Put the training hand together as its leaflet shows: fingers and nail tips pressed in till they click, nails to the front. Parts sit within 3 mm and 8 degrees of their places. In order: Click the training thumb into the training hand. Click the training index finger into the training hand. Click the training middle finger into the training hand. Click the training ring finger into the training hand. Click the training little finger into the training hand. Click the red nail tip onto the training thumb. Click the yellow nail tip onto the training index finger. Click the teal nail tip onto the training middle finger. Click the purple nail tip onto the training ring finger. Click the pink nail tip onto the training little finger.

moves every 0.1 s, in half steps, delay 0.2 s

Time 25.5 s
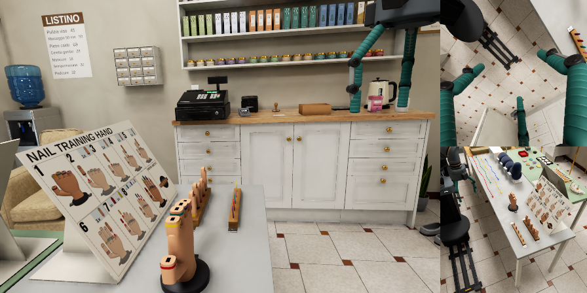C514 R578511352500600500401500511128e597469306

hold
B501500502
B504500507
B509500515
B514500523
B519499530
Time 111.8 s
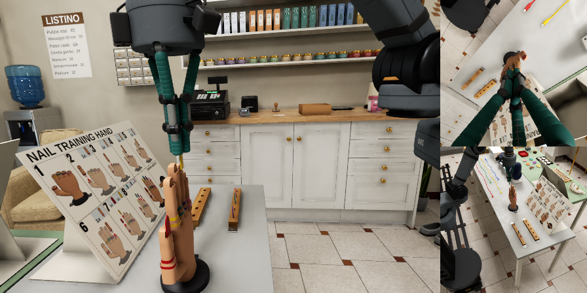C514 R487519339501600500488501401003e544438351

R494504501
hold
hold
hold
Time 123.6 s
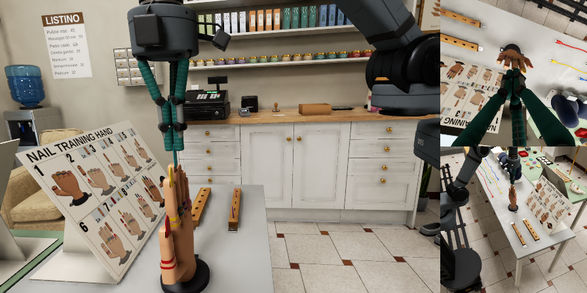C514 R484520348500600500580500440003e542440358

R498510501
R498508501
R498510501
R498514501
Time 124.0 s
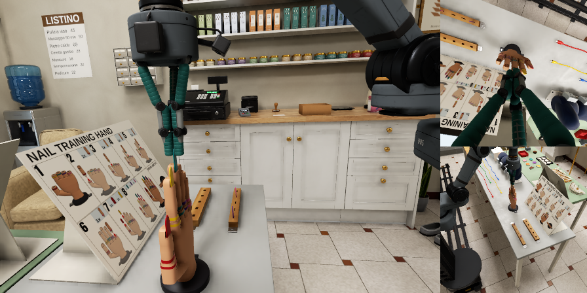C514 R484522348500600500580500441003e542441358

R498516501
R498518501
R498520501
R498518501
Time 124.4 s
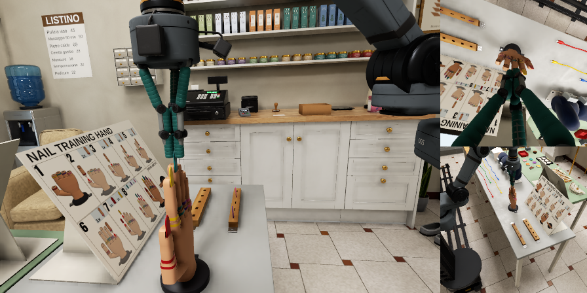C514 R484523348499600500580501441003e542441358

R498502501
hold
hold
hold
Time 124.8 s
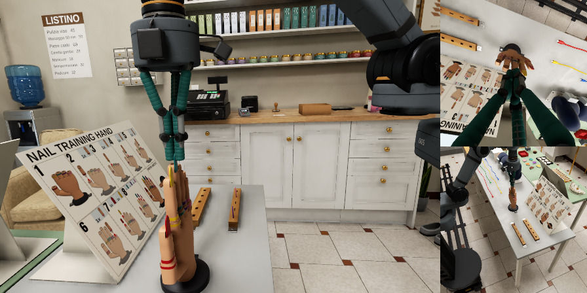C514 R484524348499600500580501441003e541441358

hold
hold
R498500501
R498496501
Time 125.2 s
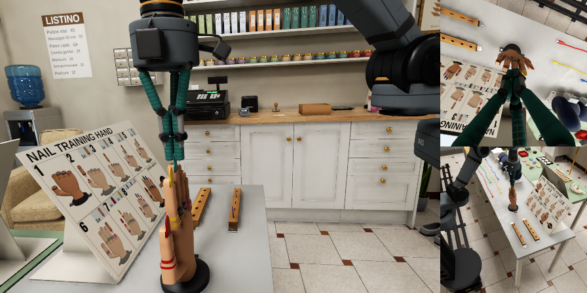C514 R484524348500600500580500441003e541441358

hold
hold
R498498501500502500510
R498500501500502500509
R500500500
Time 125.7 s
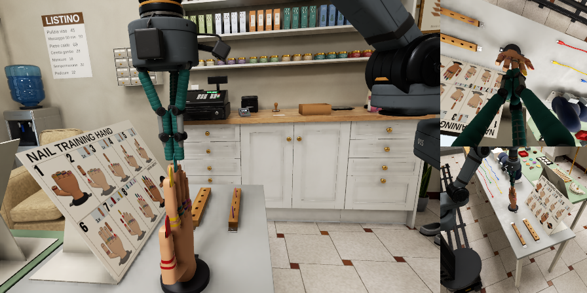C514 R484524348500600500580500441003e541441358

hold
hold
hold
hold
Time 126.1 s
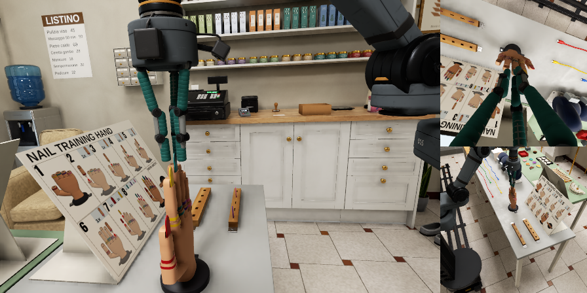C514 R484524348500600500580500440015e541441358

hold
R500486500
R501472502
R504470507
R510480515
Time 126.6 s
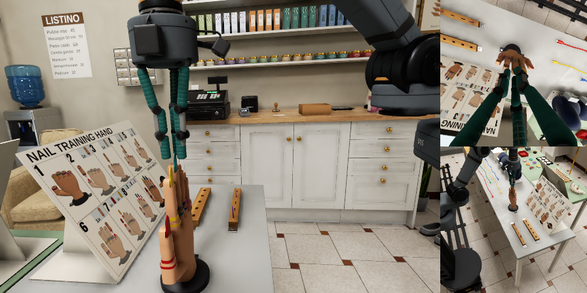C514 R484521348500600500580500440015e542440358

R515496528
R521512539500498500500
R526532552
R529548562
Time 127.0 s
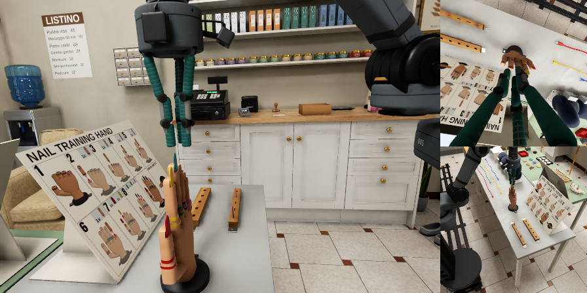C514 R486519353500600500580500440015e544439360

R530564568
R532572572500500500510
R534576572
R534576572
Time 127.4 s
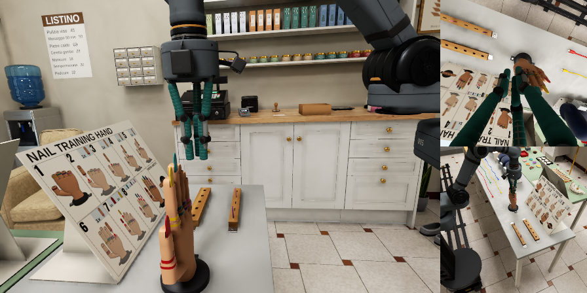C514 R492531366500600500580500441015e547436368

R533578571
R533578571
R534578568
R533576566
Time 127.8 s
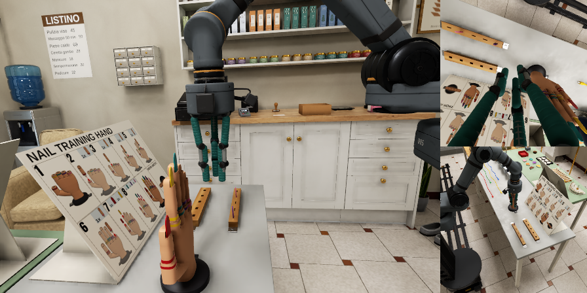C514 R500548382500600500580500441025e547438378

R529570559
R526560552
R518542538
R512526523
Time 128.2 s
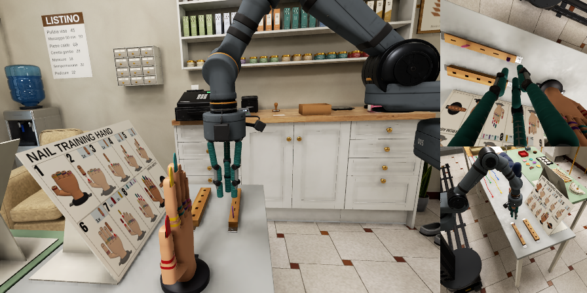C514 R507565397500600500580500441025e542445390

R506512511
hold
R500500500500500500500
hold
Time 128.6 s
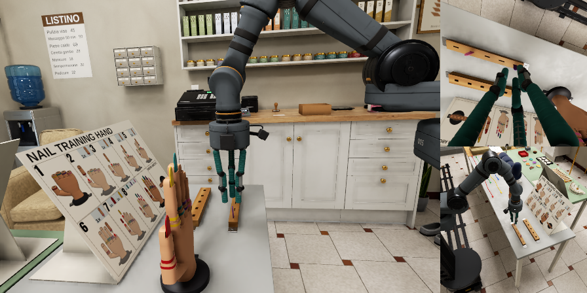C514 R508569400500600500580500441025e542447393

hold
R502508499500500500492
R504516500
R504526500
R502530499
R500526500
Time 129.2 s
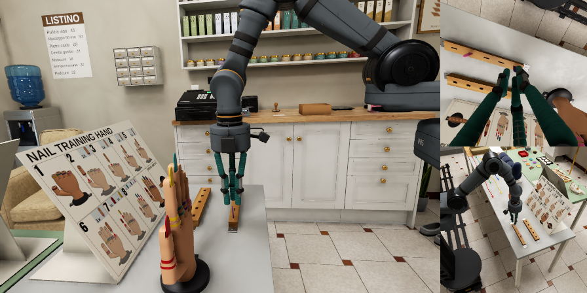C514 R509571400500600500580500441017e541448393

R498514501500500500483
R500506500
R500502500
R500502500
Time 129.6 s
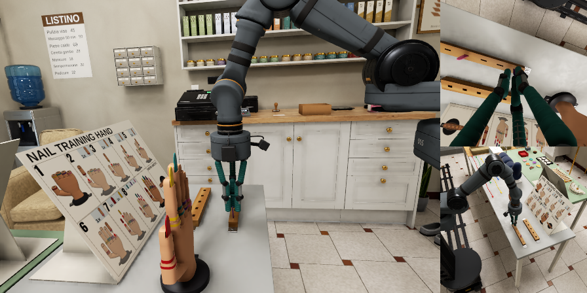C514 R509576400500600500580500441010e538451394

hold
hold
R500486500
R498470496
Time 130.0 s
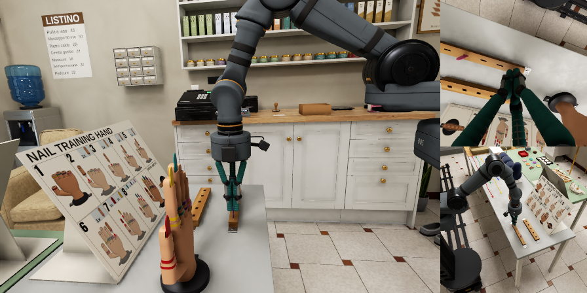C514 R509576400500600500580500441003e538452394

R491452482
R484438466
R476426451
R472422444
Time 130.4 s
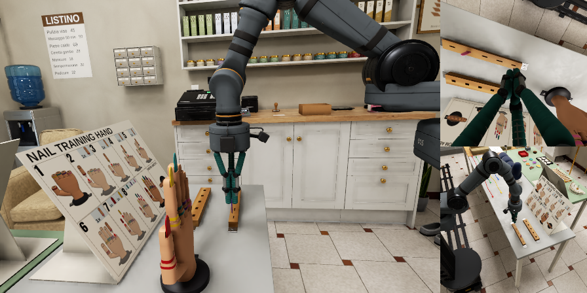C514 R508568398499600500580500441003e541447392

R468418440
R468416436
R467414434
R465414435
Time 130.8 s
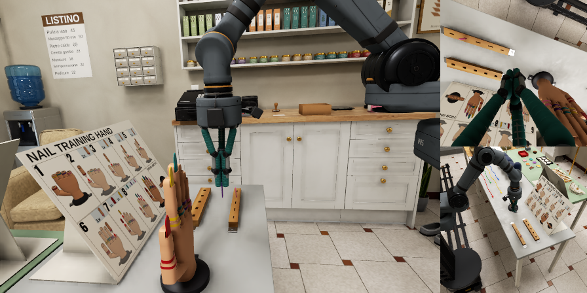C514 R502551386500600500580501441003e546439383

R465416435
R465420435
R464424438
R466432441
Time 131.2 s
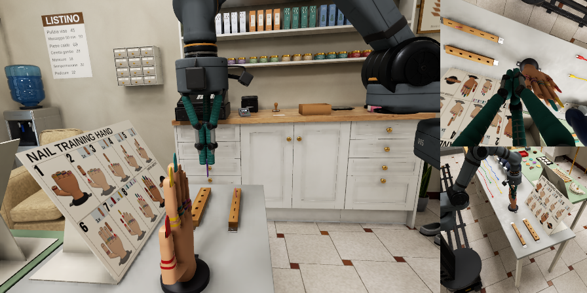C514 R495532371500600500580500441003e549436373

R471448445
R474466452
R479488466
R485506476
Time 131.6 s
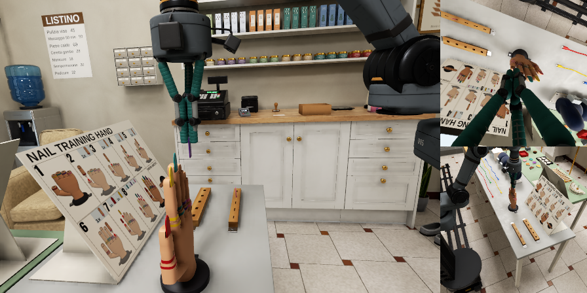C514 R488519359500600500580500441003e547436366

R492510486
hold
hold
hold
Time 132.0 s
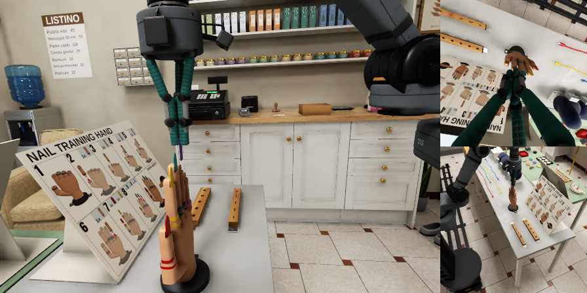C514 R486519354500600500580500441003e544439362

R499502503
R499506503500502500500
R496508502
R496510502
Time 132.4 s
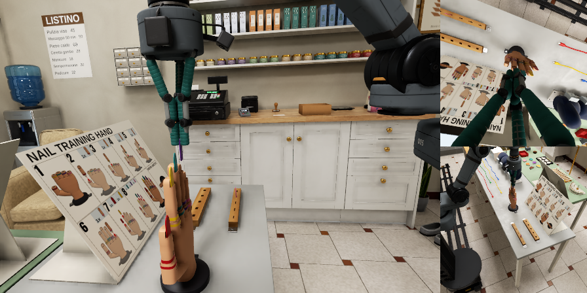C514 R486519354500600500580500440003e544439362

R496512502
R498512501
R500510500
R497508499
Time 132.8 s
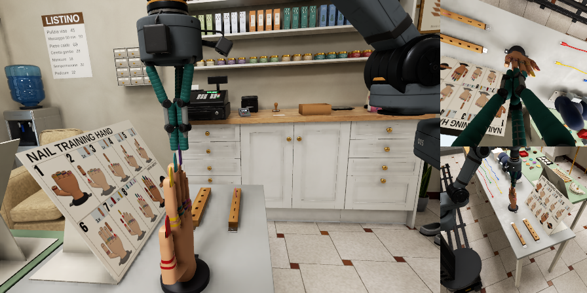C514 R485522355500600500580500440003e543439362

R497508499
R498508501
R500510500
R500510500
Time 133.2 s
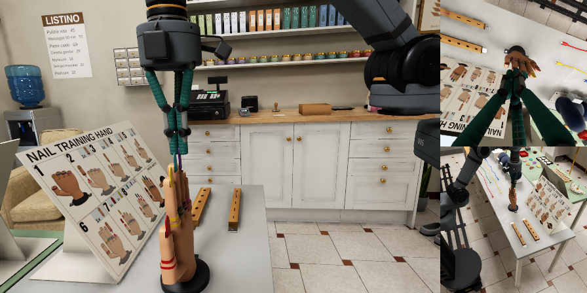C514 R485524355500600500580500440003e542440362

R500510500
R500510500
R500514500
R500518500
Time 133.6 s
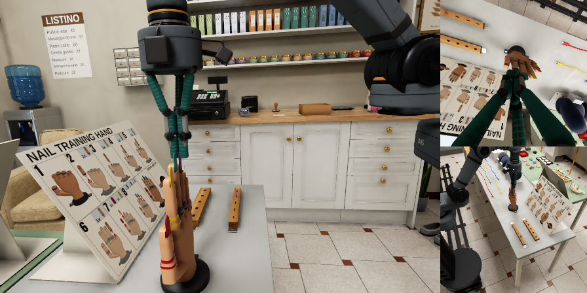C514 R485525355500600500580500440003e542440362

R500518500
R500518500
R500516500
R498502501500500500500
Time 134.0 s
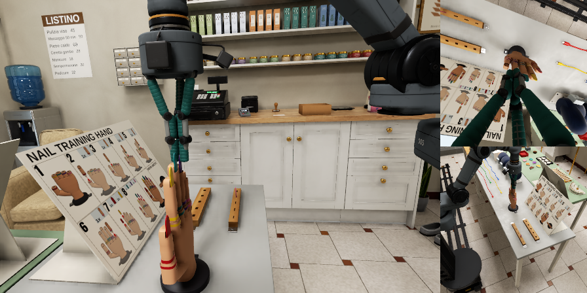C514 R485527355499600500580500440003e542440362

hold
hold
R500502500
hold
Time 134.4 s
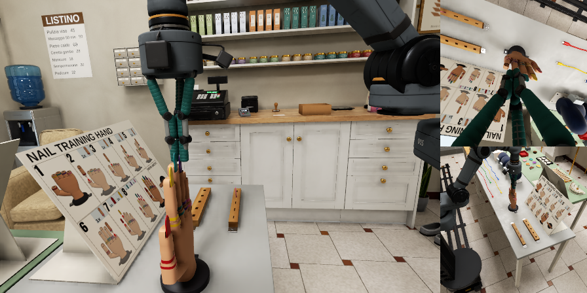C514 R485527355500600499580500440003e542440362

hold
R500498500501500497500
R500496500
hold
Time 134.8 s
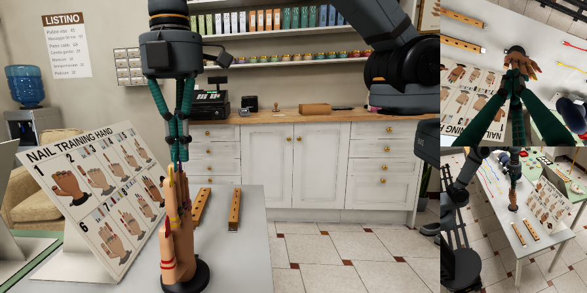C514 R485527355499600500580500440003e542440362

hold
R500498500500500500510
R500500500500500500509
hold
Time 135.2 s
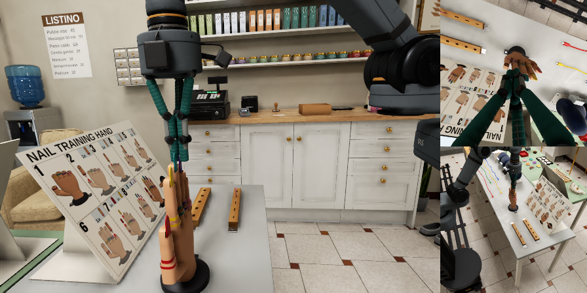C514 R485526355500600500580500440003e542440362

hold
hold
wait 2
R501486502
R500472504
